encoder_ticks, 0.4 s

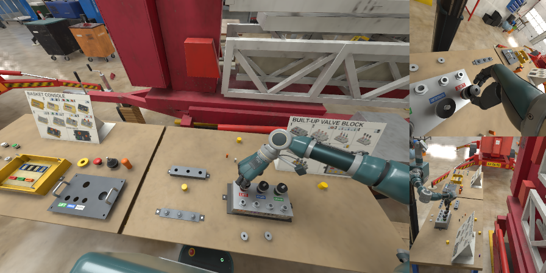R joints 78 53 -98 107 116 -68 -87, 388 -115 149, 0 1 -100, -65 76 0, 29, tips 14 25 124, 24 68 125, 7 68 125, -10 41 58, -22 41 53. Torso joints 830. Base. Camera 130 10 698, 64 13 -76, 19 -98 0
2936,2656,928,3264,3368,1270,1056,29,14,25,124,24,68,125,7,68,125,-10,41,58,-22,41,53,830,0,0,2048

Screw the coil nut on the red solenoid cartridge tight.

2988,2490,876,3195,3329,1006,679,29,15,25,124,24,69,125,7,69,125,-10,40,62,-21,40,57,830,0,0,2048
